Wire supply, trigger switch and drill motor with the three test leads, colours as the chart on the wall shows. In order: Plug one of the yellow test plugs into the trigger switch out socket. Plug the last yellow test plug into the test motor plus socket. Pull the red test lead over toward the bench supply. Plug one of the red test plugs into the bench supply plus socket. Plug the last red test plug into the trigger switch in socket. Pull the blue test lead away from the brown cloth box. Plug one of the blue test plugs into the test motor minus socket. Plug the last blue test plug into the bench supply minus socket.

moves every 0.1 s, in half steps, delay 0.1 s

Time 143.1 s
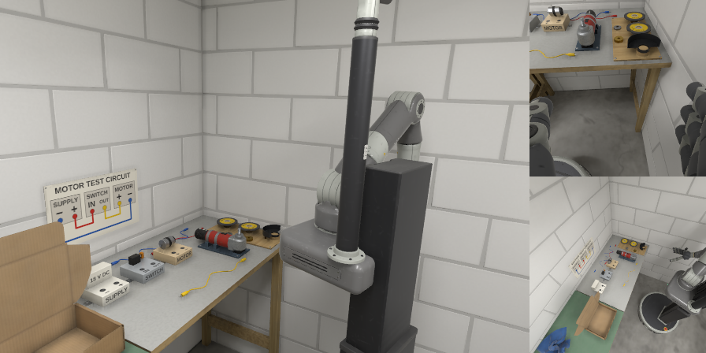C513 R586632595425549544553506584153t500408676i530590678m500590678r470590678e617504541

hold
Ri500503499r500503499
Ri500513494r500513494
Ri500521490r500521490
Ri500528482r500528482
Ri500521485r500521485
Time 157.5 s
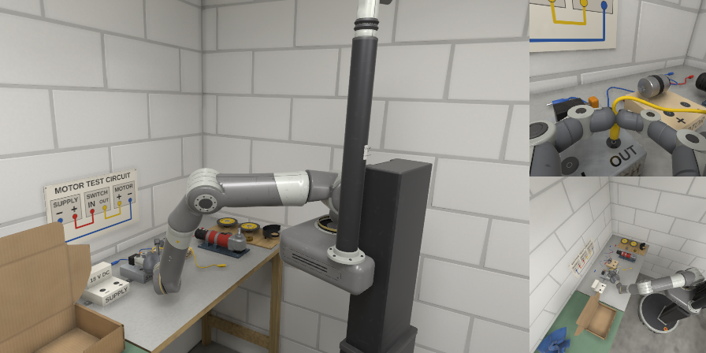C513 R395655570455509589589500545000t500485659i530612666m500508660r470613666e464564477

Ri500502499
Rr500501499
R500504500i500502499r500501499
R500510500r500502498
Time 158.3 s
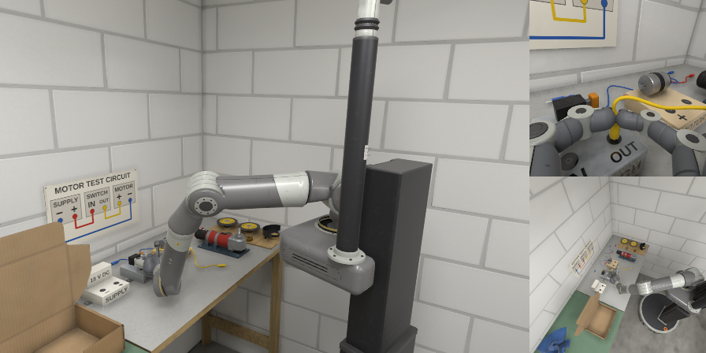C513 R394658570455509589589500545000t500485659i530616664m500508660r470617663e463567478

R502522502
R502524502m500493497
Rt500506497i500499501m500492497r500499501
hold
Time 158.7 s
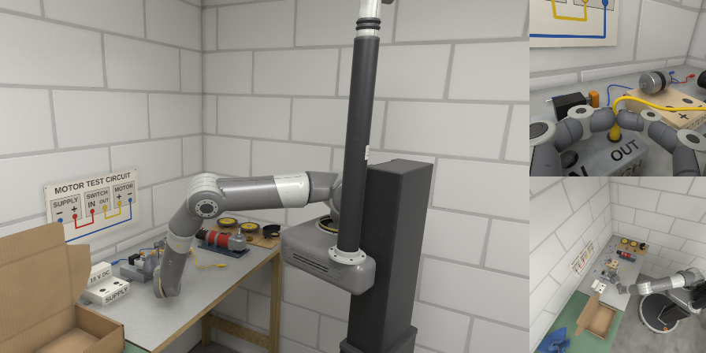C513 R394658570455508589589499546000t500486659i530616663m500508659r470617664e463567478

Rt500507496i500498502m500490496
hold
R502522500t500508496i500497502m500489495r500501499
R502512500
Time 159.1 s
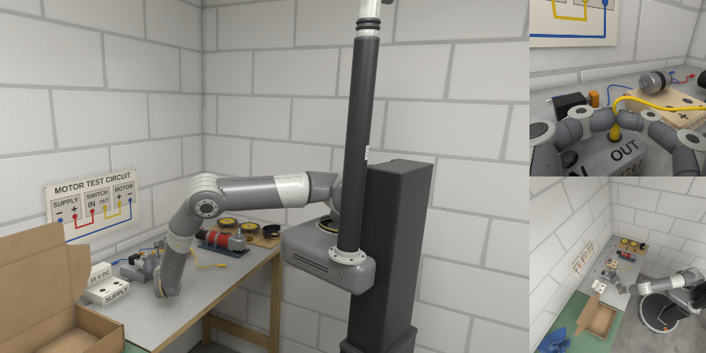C513 R394658570455508589589499546000t500486659i530614666m500508660r470616664e463567478

R500504500t500509495m500487494r500499500
R500498500i500498501m500487493r500498502
R500496500m500486492r500496503
R500496500t500508495i500498501m500489494r500496503
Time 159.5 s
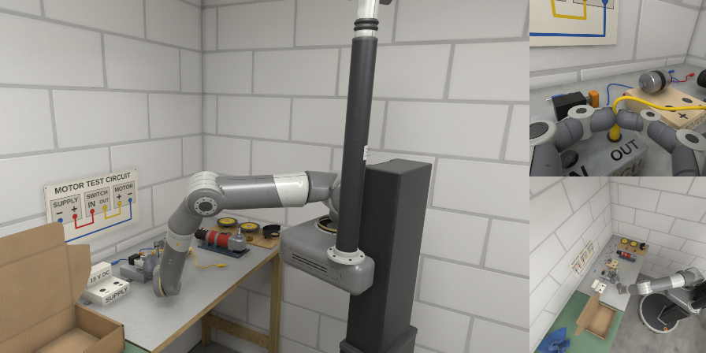C513 R394658570455509589589499545000t500486659i530611667m500508660r470616665e463565478

Rt500505497i500498501m500492497r500500499
Rt500504497i500501500m500494497r500506495
Ri500503498r500509493
Ri500504497m500494497r500509493
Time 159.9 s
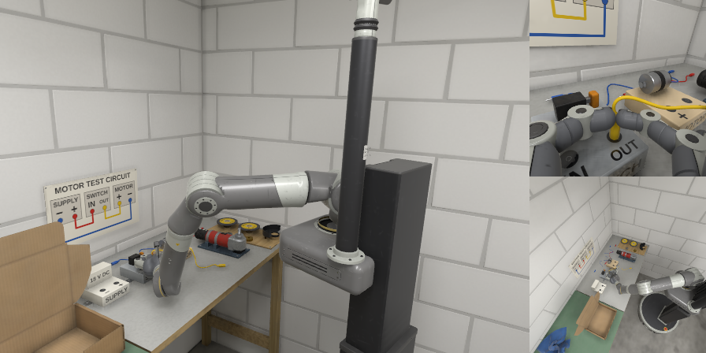C513 R394658570455509589589499545000t500485659i530612667m500508660r470612668e463566477

Ri500504497m500495497r500504497
R500498500t500502498i500506496m500499499r500503497
R500500500t500497499i500509494m500506500r500505496
Rt500495499i500509493m500509500r500513489
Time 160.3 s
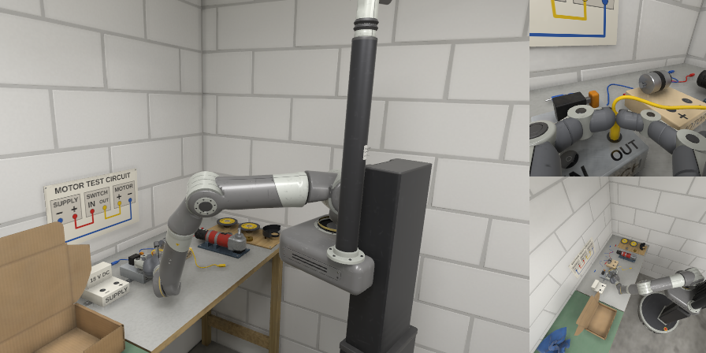C513 R394658570455509589589499545001t500485659i530619662m500509660r470612668e463566477

R504500496t500495499m500509500
R511500483
R516498469m500502500r500505496
R521492458r500505496
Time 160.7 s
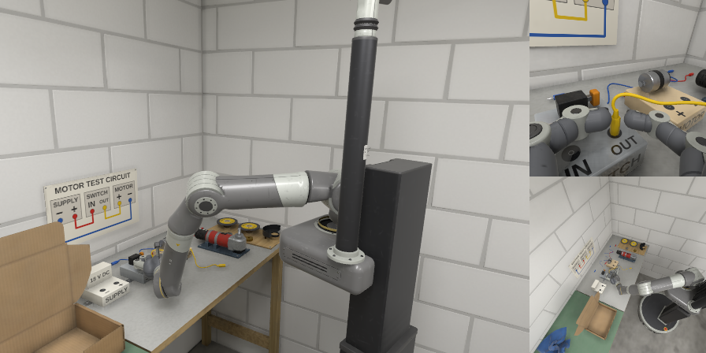C513 R396657567455509589589499546014t500480658i530624657m500518660r470622660e464564475

R524486454r500503497
R525484458
R521484462
R516488473r500503497
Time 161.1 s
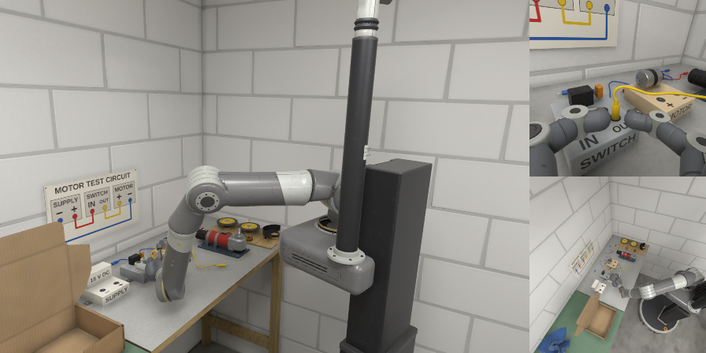C513 R402654556454509588589499546014t500480658i530625657m500517660r470622660e466559467

R509492483
hold
hold
R519500511493496487500t500498500m500502500e499460518
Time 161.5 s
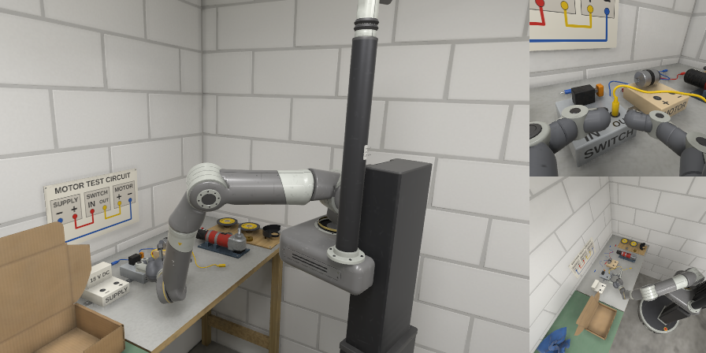C513 R403653555454511588589498546014t500480658i530625657m500517660r470622659e466557466

R540498523484490469500t500496500m500504500
R550498530479486462500
R550502530479484460500
R550502528479482458500
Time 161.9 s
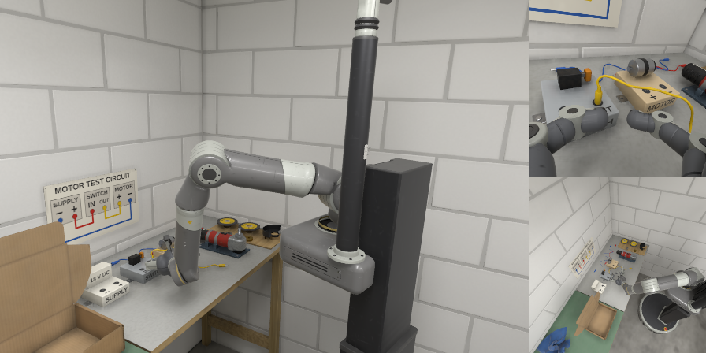C513 R413654561452537580580480557022t500476658i530625657m500521660r470622659e467539475

R552500530479482458500
R553498532481480457500
R550500530481476457500
R548502528481474459500
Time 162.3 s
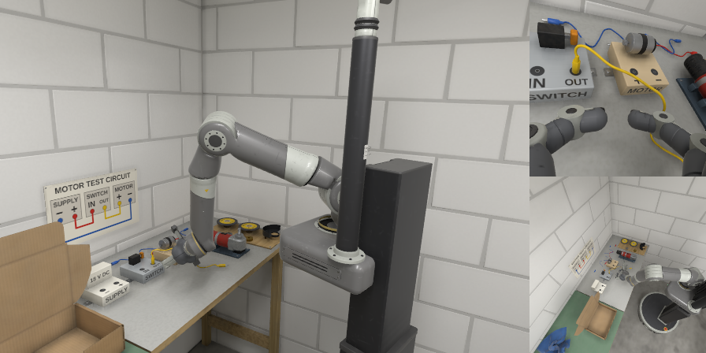C513 R424654566455559567563468571022t500476657i530625657m500521660r470622659e473521490

R547502530481474459500
R547500530481472459500
R547500530481472461500
R547502530481472461500
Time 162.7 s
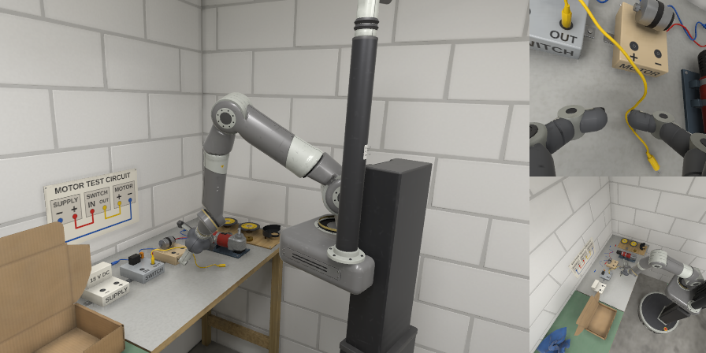C513 R435655572464580549535463586022t500476657i530625657m500521660r470622659e481509506

R545502531481470461500
R543502531481470461500
R545504531479470462500
R545504531479470464500
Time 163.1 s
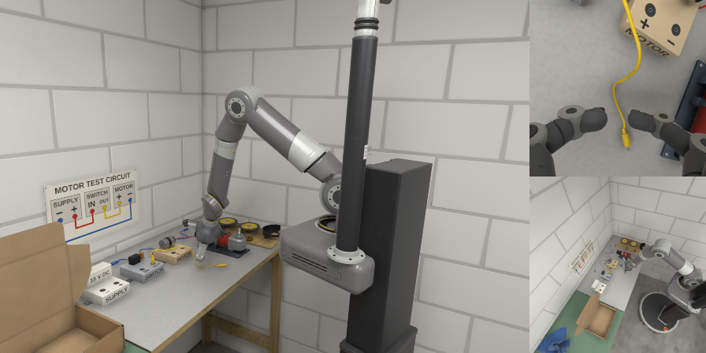C513 R447657579484595528500472596022t500476657i530625657m500521660r470622659e489505521

R543506533479470466500
R540512529479472468500
R534516523482476471500
R527518518484482479500
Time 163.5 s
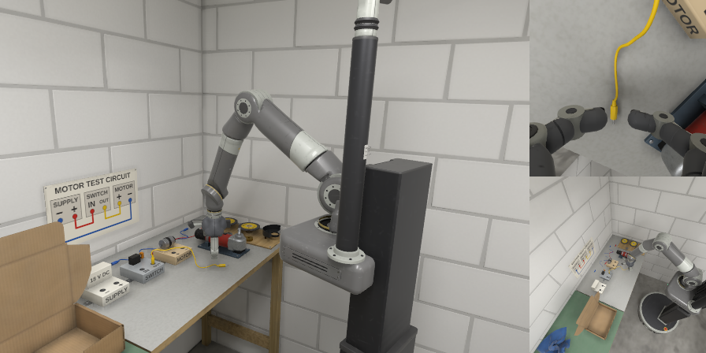C513 R455659584501599514477487596022t500476657i530625657m500521660r470622659e493509535

R519518513489488485500
R513516507495494490500
R504510504498498496500
R500506500
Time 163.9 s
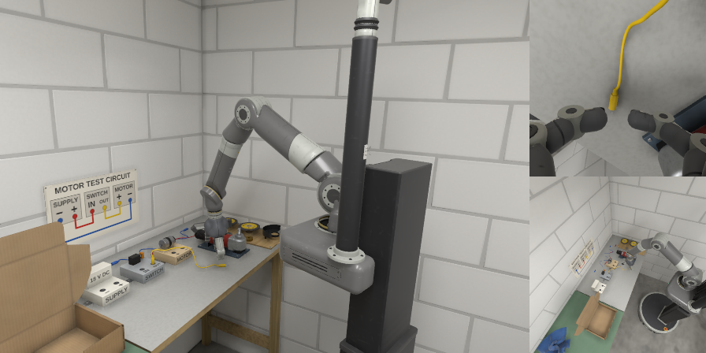C513 R458662586508599508470494595022t500476657i530625657m500521660r470622659e492513539

R500502500500500500500
hold
hold
R498520500
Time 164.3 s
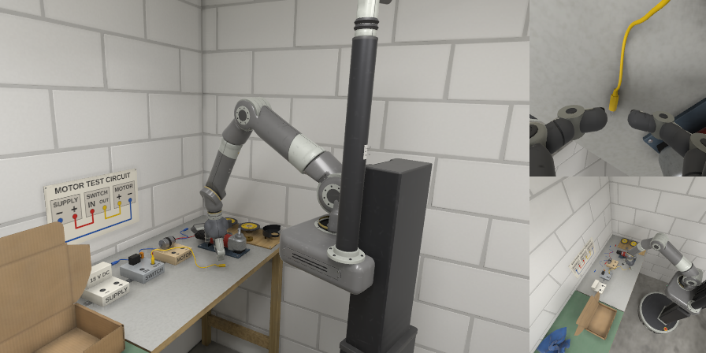C513 R458663586508599508470494595022t500476657i530625657m500521660r470622659e492513539

R498542500500502498500
R496548500
R496542500500502500500
R500530500
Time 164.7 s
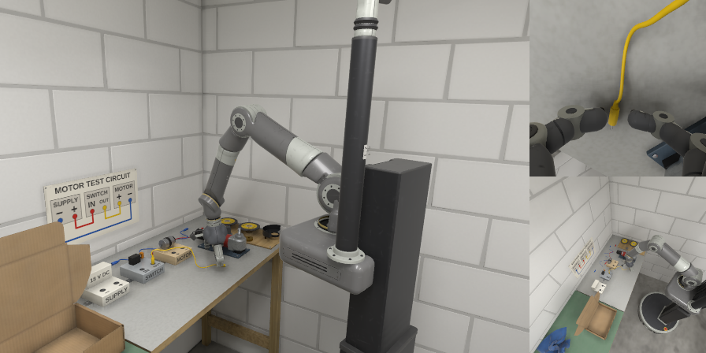C513 R457673586509599508472495596022t500476657i530625657m500521660r470622659e488521541

R500520500
R498512500
R500508500
hold
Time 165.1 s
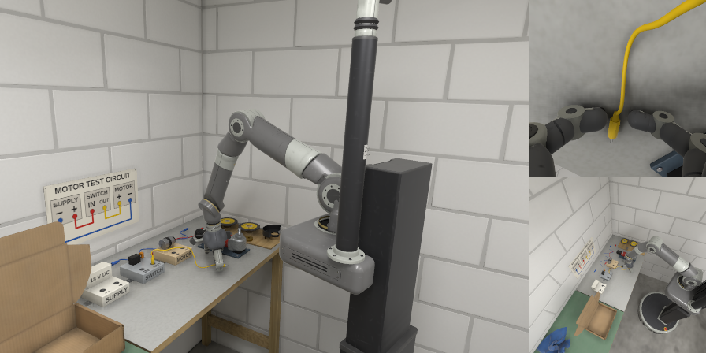C513 R457675586509599508472495596022t500477657i530625657m500521660r470622659e487523542

Rt500500501
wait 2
Rt500505501m500495500r500503498
R502500500
Rm500495500
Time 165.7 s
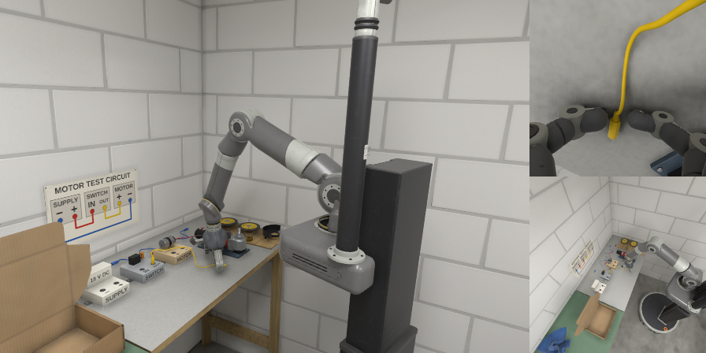C513 R457675586509599508472495596016t500479658i530625657m500518660r470623658e488523542

Rt500503500m500495500
Rt500503500m500495500
Rt500503500m500495500
Rt500503500m500495500
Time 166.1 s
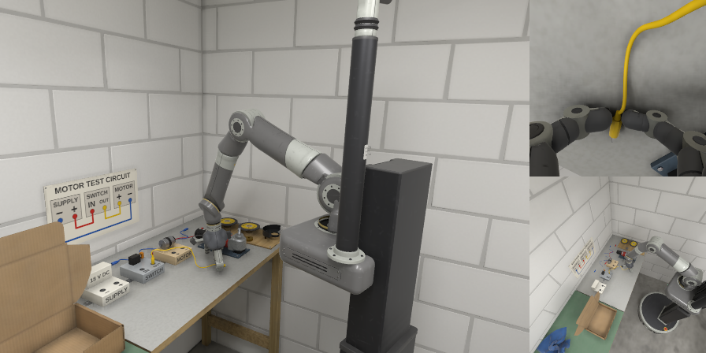C513 R457675586509599508472495596007t500483658i530625657m500513660r470624657e488523542

Rt500504500m500495500
Rt500502498m500495497r500499501
Rt500510495i500497503m500484490r500494505
Rt500513492i500492507m500479486r500493506
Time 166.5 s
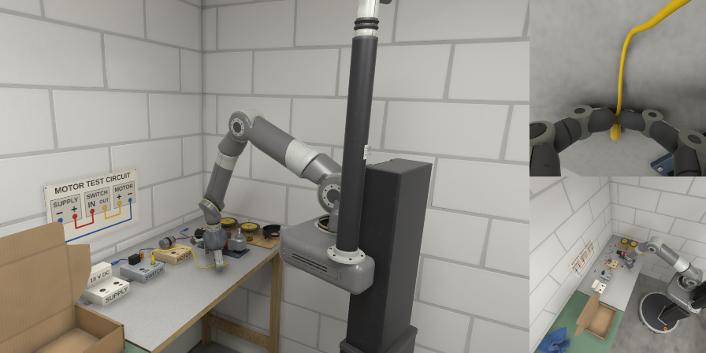C513 R458675586509599508472495596000t500485657i530623658m500508658r470622659e487523542

Rt500510495i500491508m500484491r500492506
Rt500507497i500491507m500490495r500492506
R500498500t500505498i500492506m500494497r500492506
R500486500t500503499i500497502m500497499r500492505
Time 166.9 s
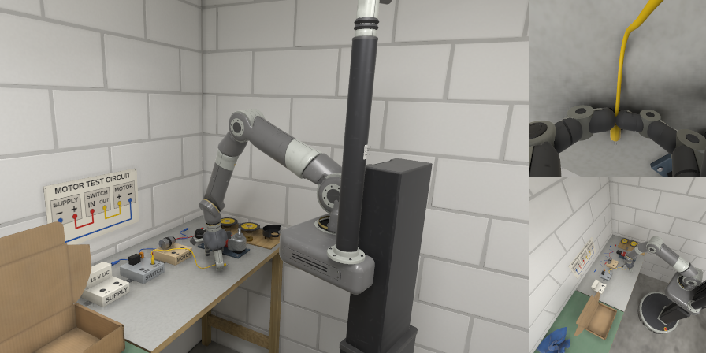C513 R457675586508599508472494596000t500485658i530615665m500508659r470614665e487523542

R500474500r500495504
R500464500i500502499r500501500
R500462500r500504498
R500470500i500502498r500504497
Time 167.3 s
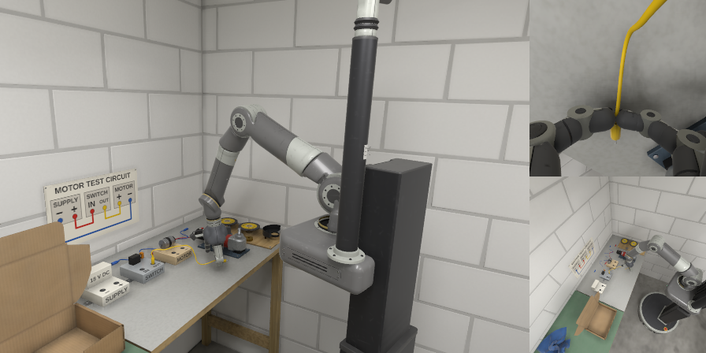C513 R457667586508599508472494596000t500485658i530615665m500508659r470613667e490517540

R500480500i500503497r500504497
R500490500r500503498
Ri500501499
Rr500501499
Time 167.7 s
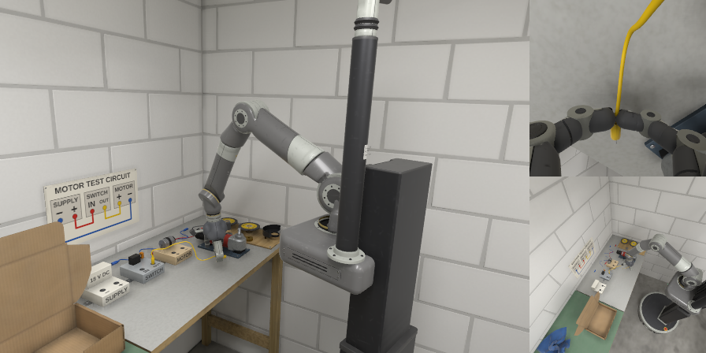C513 R457665586509599508472495596000t500485658i530617663m500508659r470616664e490515539

Rr500503497
R498496500
R482482499505506508500r500500499
R462468499507512517500
R446466496510518527500r500498502
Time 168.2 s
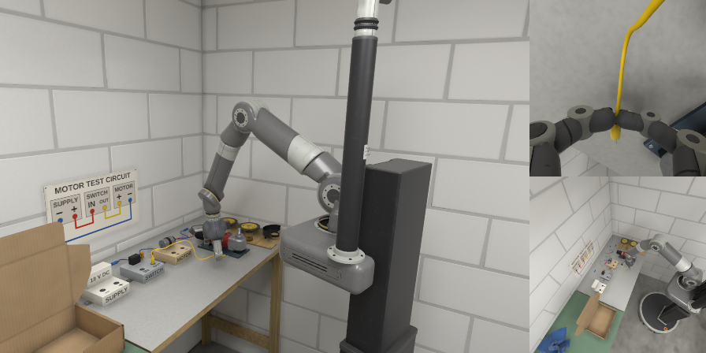C513 R453661586503599511477490597000t500485658i530616664m500508659r470617663e491512537

R432472497513524533500
R424480498513528537500
R420484500515530541500
R426486502515532543500i500501500
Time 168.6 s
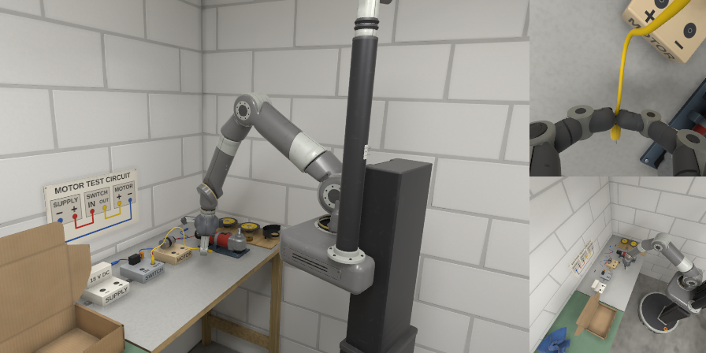C513 R438657586482596521498479598000t500485658i530616664m500508659r470617664e491509532

R432486503514532545500r500500499
R440488507514532545500
R448488508514532545500i500502498r500501499
R456488507514532545500e484520495
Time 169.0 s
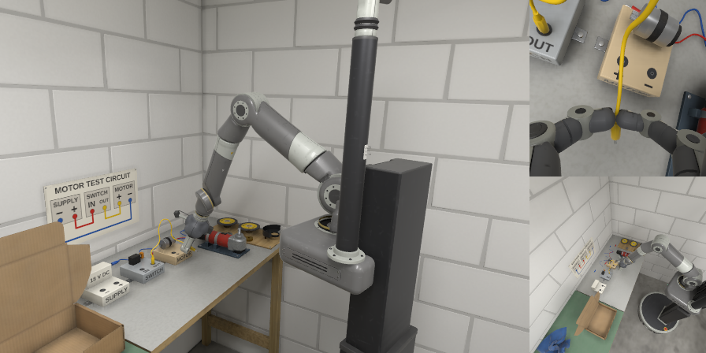C513 R423653587459583538530473592000t500485658i530618663m500508659r470616664e489510531

R464488507514530545500e480526498
R472488506516530545500e478534506
R482490505516528547500e477540508
R490490501518526547500t500504498m500494497r500499501e472550506
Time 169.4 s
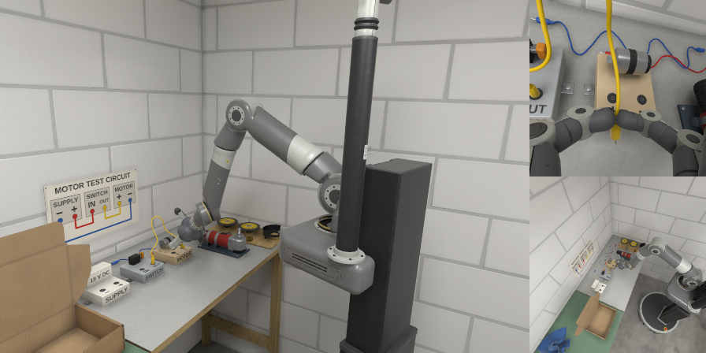C513 R415649590444559559562482577000t500485658i530615665m500508659r470617663e484517531

R496488496520524547500e466558497
R505488490520522549500t500505497i500504497m500493496r500498502e459566485
R509488485522518546500e459574485
R505492490521512540500t500506497i500503498m500491496r500497502e465576491
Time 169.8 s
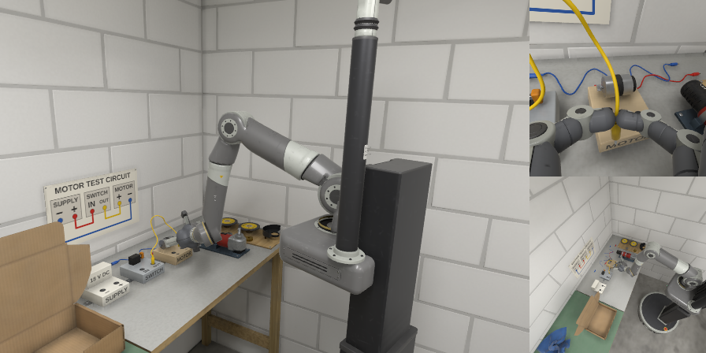C513 R415645588440528575577496563000t500485658i530617664m500508659r470616664e477529529

R500500498519508535500m500491495r500499500
R489508513514506525500
R478512526509504515500t500508496i500499500m500489494r500498501
R473514534
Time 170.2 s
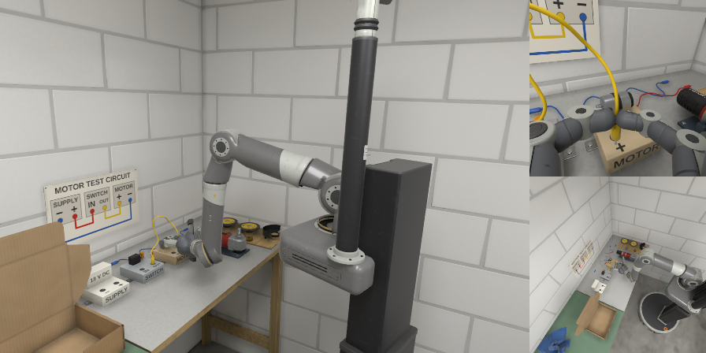C513 R413646591440509580580505560000t500486658i530618663m500508659r470614665e473543529

R475514534502500502500t500508495i500497502m500488493r500496503
R480510526t500506496i500494504m500491495r500498502
R487508517t500504498i500495503m500495498r500500501
Rt500503498i500499501r500503498
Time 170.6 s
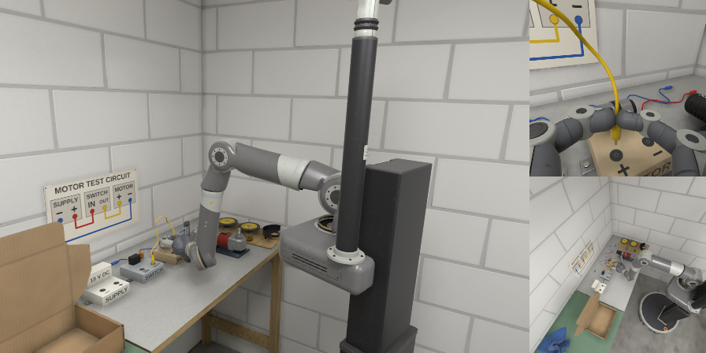C513 R408648597440507580580506560000t500486658i530612666m500508659r470612667e472548531

Ri500503498r500503497
Rt500504498m500494497r500506495
hold
Rt500505497m500493496r500508494
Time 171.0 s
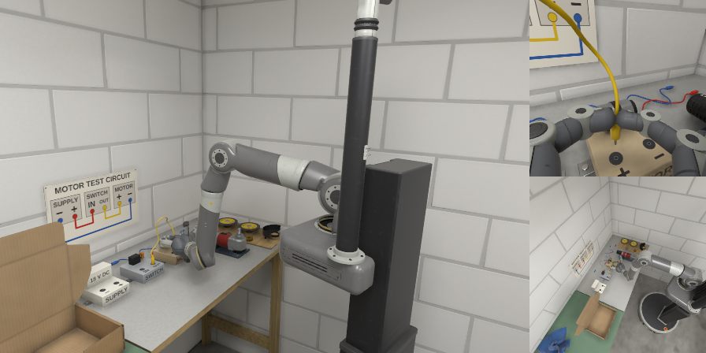C513 R408648597440508580580506560000t500485658i530615665m500508660r470614666e472548531

R502508498500500498500t500506497i500499501m500492496
R504514496498500496500
R504516494498500496500t500507496i500498502m500490495r500501499
R504514496500500496500
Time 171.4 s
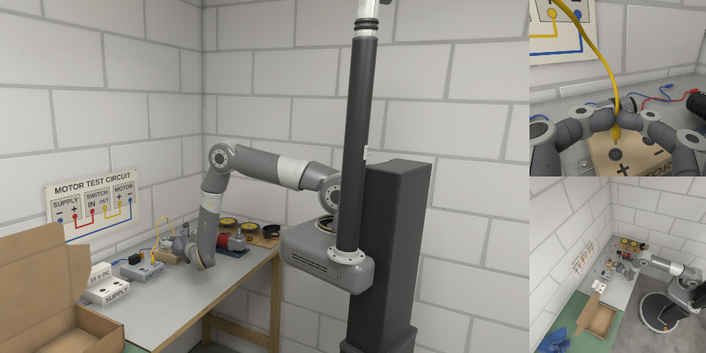C513 R409651596440510580580504560000t500486658i530614665m500508660r470618663e472548531

R500514500t500508496i500498501m500489494
R498514504t500506496i500500499m500491495r500498501
R496514504t500504498i500501499m500495498
R496510504
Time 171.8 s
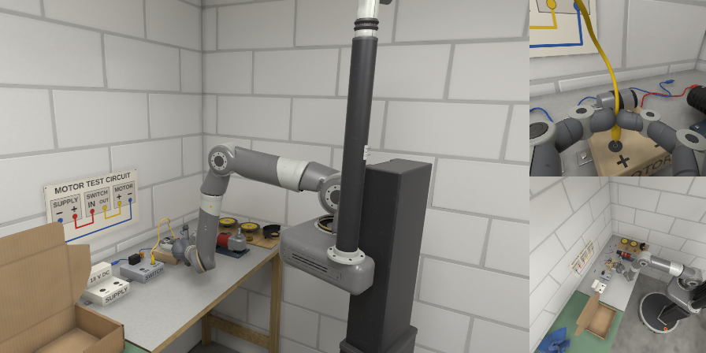C513 R408654597440510580580503560000t500486658i530613666m500508660r470616664e472551531

R500510502i500503498
R502508500
Rt500505497i500501499m500494496
R500504498498500498500
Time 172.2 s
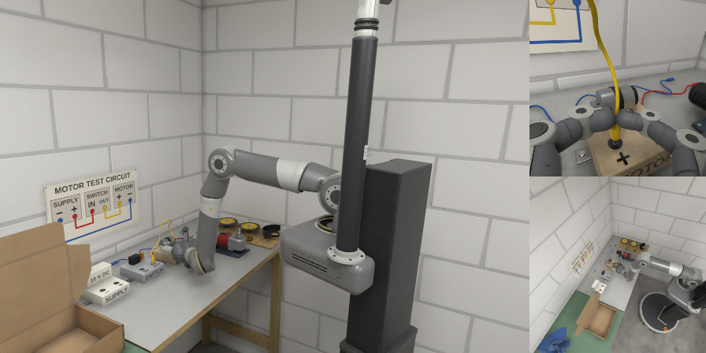C513 R408655597440510580580503560000t500486659i530616664m500508660r470616664e472553531

Rt500506497i500499501m500492496r500499501
R502502500
R502504500t500507496i500498501m500490495r500498501
R500510502
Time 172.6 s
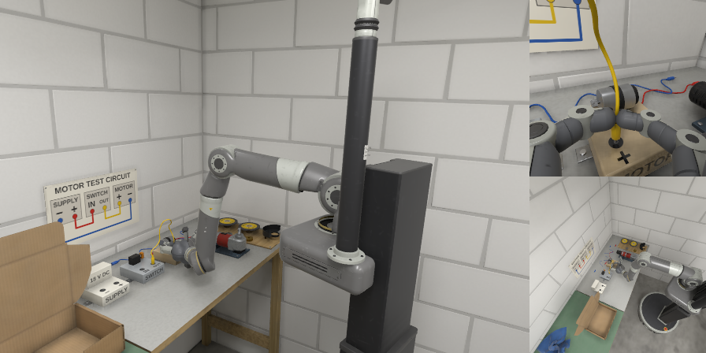C513 R408655597440511579580503560000t500486659i530615665m500508660r470615665e472552531

R500518500500500500500i500498501m500489494r500498501
R502522500t500508495i500498501r500498501
R502524500i500498502m500488493r500498502
R500526502
